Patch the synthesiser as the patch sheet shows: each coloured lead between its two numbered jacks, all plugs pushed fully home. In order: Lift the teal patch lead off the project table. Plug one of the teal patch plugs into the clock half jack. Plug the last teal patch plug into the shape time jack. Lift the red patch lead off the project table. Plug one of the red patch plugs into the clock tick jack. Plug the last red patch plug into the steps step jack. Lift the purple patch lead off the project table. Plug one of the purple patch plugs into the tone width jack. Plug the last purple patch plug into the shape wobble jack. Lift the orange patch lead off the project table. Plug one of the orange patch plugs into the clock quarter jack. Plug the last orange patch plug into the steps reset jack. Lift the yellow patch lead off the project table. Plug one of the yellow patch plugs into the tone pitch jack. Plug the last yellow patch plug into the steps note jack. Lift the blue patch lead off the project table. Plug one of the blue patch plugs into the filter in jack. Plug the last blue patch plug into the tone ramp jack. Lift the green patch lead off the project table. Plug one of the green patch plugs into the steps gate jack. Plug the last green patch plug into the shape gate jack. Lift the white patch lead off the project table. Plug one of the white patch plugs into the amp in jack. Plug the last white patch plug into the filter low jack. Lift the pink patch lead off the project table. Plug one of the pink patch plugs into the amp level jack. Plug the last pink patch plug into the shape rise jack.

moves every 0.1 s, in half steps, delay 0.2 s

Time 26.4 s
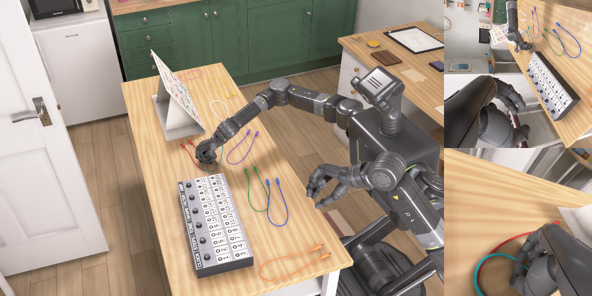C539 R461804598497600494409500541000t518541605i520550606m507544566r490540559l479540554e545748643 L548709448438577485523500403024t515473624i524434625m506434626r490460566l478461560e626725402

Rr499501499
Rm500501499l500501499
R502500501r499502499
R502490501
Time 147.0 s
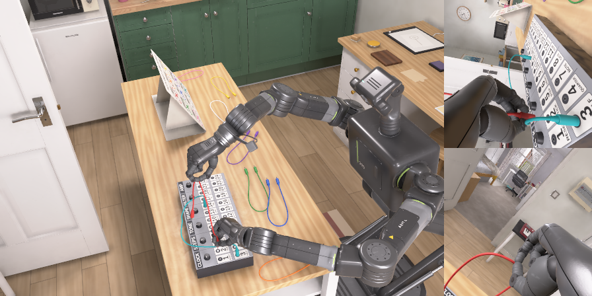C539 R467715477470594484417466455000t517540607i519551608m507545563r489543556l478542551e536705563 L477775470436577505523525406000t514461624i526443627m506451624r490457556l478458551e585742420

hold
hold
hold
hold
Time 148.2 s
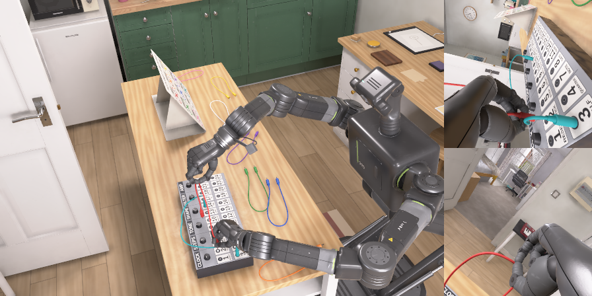C539 R466717477470594484417466455000t517540607i519551608m507545563r489543556l478542551e535705563 L477776469437577510524531408000t514461624i526443627m506451624r490457556l478458551e585744420

R503514503 L501510502
R503512503 L501512502
R501512502 L501512502
R501512502 L501512502
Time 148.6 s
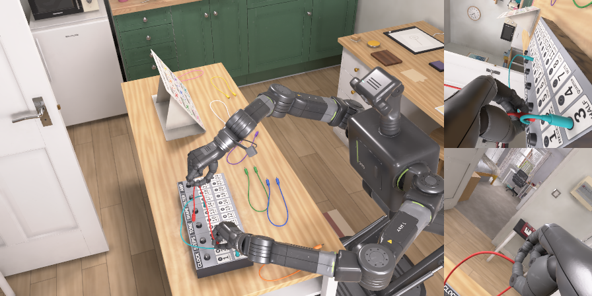C539 R466720477470594484417466455000t517540607i519551608m507545563r489543556l478542551e534707564 L477779469438578512524533409000t514461624i526443627m506451624r490457556l478458551e585747421

R503512503 L501512502
R503510503 L501512502
hold
L501510502
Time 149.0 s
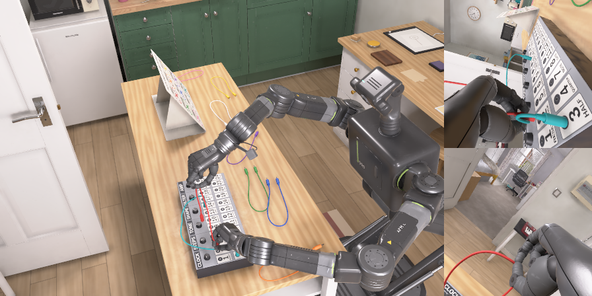C539 R467722477470594484417466455000t517540607i519551608m507545563r489543556l478542551e534707565 L477780469438577512524534409000t513461624i526443627m506451624r490457556l478458551e585748421

hold
hold
hold
hold
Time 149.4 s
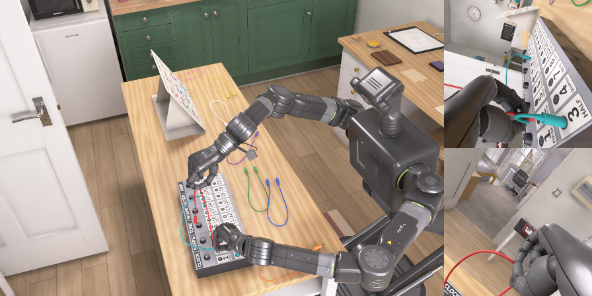C539 R466722477470594484417466455000t517540607i519551608m507545563r489543556l478542551e534708565 L477780470438577512524534409000t513461624i526443627m506451624r490457556l478458551e585749421

hold
hold
hold
hold
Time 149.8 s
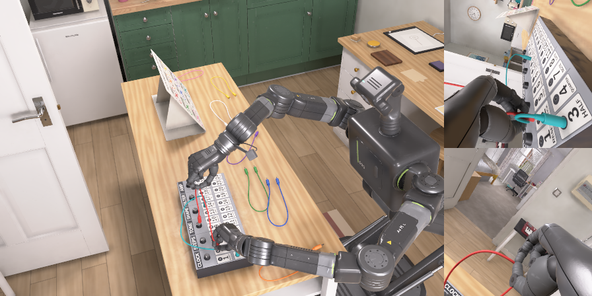C539 R466722477470594484417466455000t517540607i519551608m507545563r489543556l478542551e534708565 L477780470438577512524534409000t513461624i526443627m506451624r490457556l478458551e585749421

hold
hold
hold
L502508501
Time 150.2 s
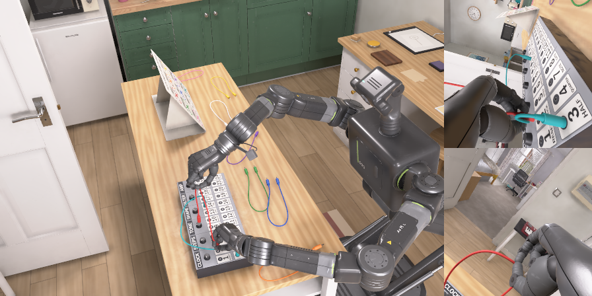C539 R466722477470594484417466455000t517540607i519551608m507545563r489543556l478542551e534708565 L477780470438577512524534409000t513461624i526443627m506451624r490457556l478458551e585749421

hold
hold
hold
hold
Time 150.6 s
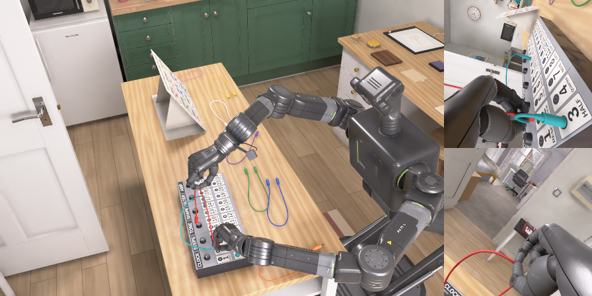C539 R466722477470594484417466455000t517540607i519551608m507545563r489543556l478542551e534708565 L477780470438577512524534409000t513461624i526443627m506451624r490457556l478458551e585749421

hold
hold
hold
hold
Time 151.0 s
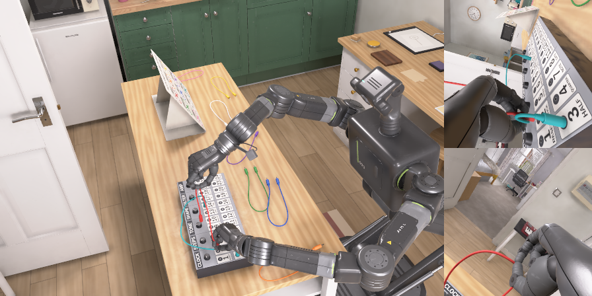C539 R466722477470594484417466455000t517540607i519551608m507545563r489543556l478542551e534708565 L477780470438577512524534409000t513461624i526443627m506451624r490457556l478458551e585749421

hold
hold
hold
hold
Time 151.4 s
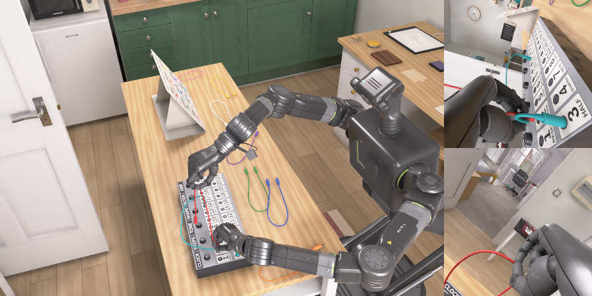C539 R466722477470594484417466455000t517540607i519551608m507545563r489543556l478542551e534708565 L477780470438577512524534409000t513461624i526443627m506451624r490457556l478458551e585749421

hold
hold
hold
hold
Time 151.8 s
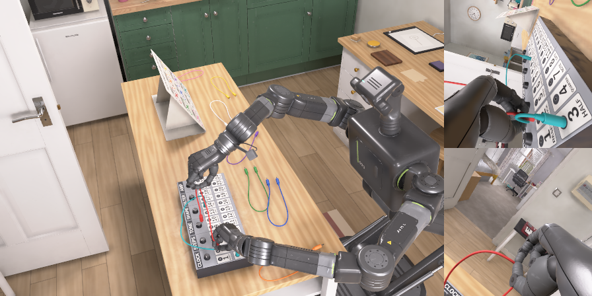C539 R466722477470594484417466455000t517540607i519551608m507545563r489543556l478542551e534708565 L477780470438577512524534409000t513461624i526443627m506451624r490457556l478458551e585749421

hold
hold
R501504502 L501506502
hold
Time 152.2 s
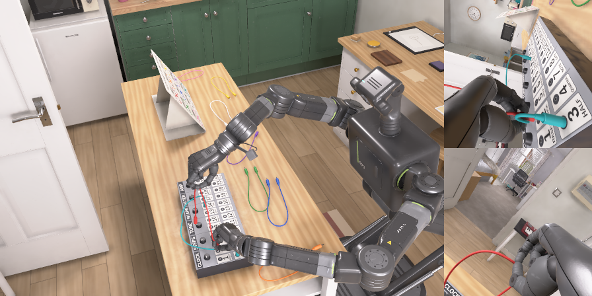C539 R466722477470594484417466455000t517540607i519551608m507545563r489543556l478542551e534708565 L477780470438577512524534409000t513461624i526443627m506451624r490457556l478458551e585749421

R501506504
R501506504 L502508501
R503506503
R504506501 L502510501
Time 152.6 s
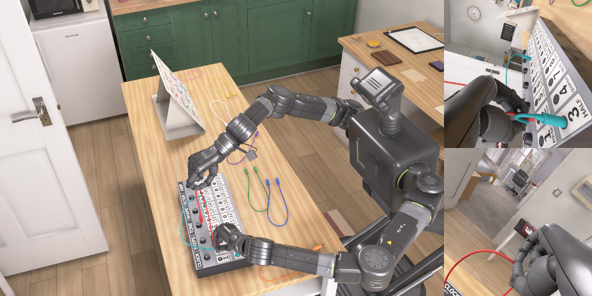C539 R466723477470594484417466455000t517540607i519551608m507545563r489543556l478542551e533708565 L477780470438577512524534409000t513461624i526443627m506451624r490457556l478458551e585749421

hold
R501504502 L501512502
hold
hold
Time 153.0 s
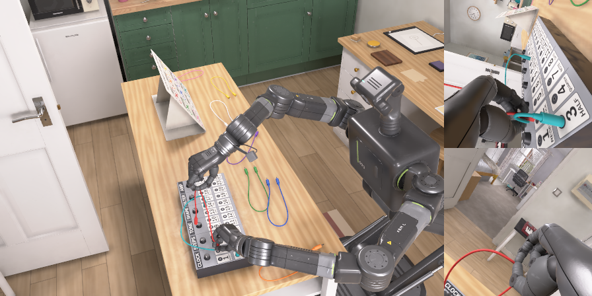C539 R466724477470594484417466455000t517540607i519551608m507545563r489543556l478542551e533708566 L477781469438577512524534409000t513461624i526443627m506451624r490457556l478458551e585749421

hold
hold
hold
hold
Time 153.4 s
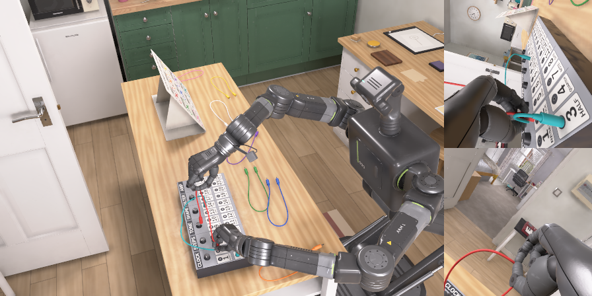C539 R466724477470594484417466455000t517540607i519551608m507545563r489543556l478542551e533708566 L477781470438577512524534409000t513461624i526443627m506451624r490457556l478458551e585749421

hold
hold
hold
hold
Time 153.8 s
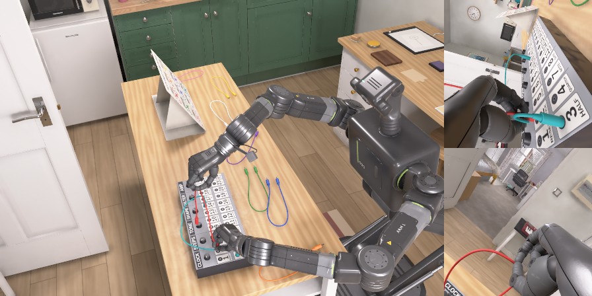C539 R466724477470594484417466455000t517540607i519551608m507545563r489543556l478542551e533708566 L477781470438577512524534409000t513461624i526443627m506451624r490457556l478458551e585749421

hold
hold
hold
hold
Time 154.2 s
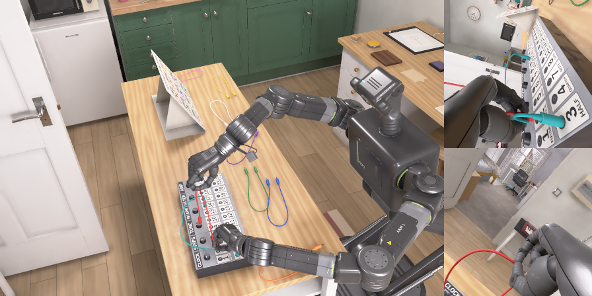C539 R466724477470594484417466455000t517540607i519551608m507545563r489543556l478542551e533708566 L477781470438577512524534409000t513461624i526443627m506451624r490457556l478458551e585749421

hold
hold
hold
L502504501t503488496i496511496m500502499
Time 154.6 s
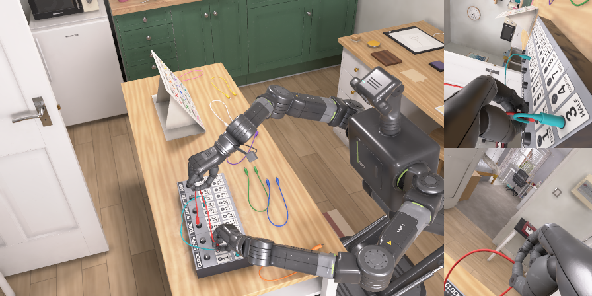C539 R466724477470594484417466455000t517540607i519551608m507545563r489543556l478542551e533708566 L477781470438577512524534409000t513461624i526443627m506451624r490457556l478458551e585749421

L502502501t503494498i497506497m500497500r500502502l501501503
Lt502503500i498499499m500491501r500501503
L501500502498500501500t502507501i499496499m500488502r500501506l501502507
L503496505487502500500t502508501i499497499m501488502r500501505l500501504
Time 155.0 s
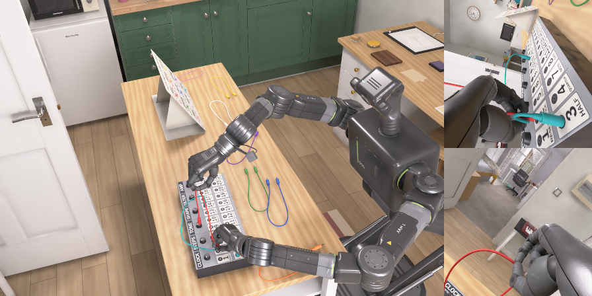C539 R466724477470594484417466455000t517540607i519551608m507545563r489543556l478542551e533708566 L477781469438578512524533409000t513461624i525442627m506450623r490458557l479459552e585749421

L501494509476502497500t502507501i499497499r500501504e488452511
L503490511470502497500t500503500m500498500r500500502l500500502
L503490509468500496500t500501500m500501500r500500502
L503494509468500496500t500499500r500500502
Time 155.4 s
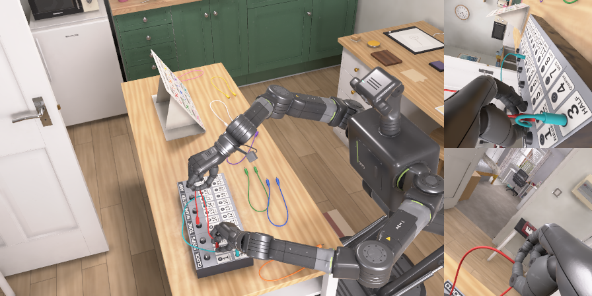C539 R466724477470594484417466455000t517540607i519551608m507545563r489543556l478542551e533708566 L477780470439579504523523405016t515469625i524438625m507437625r490459563l478460557e584745421

L501494509470500497500i500501500l500500501
L501496504480500498500r500501501
Lr500501501
hold
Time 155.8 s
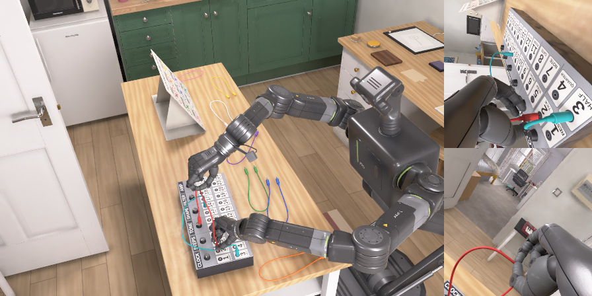C539 R466724477470594484417466455000t517540607i519551608m507545563r489543556l478542551e533708566 L477779471441580487523501403015t515468625i523438625m506438625r490459565l478461559e581734425

hold
hold
hold
hold
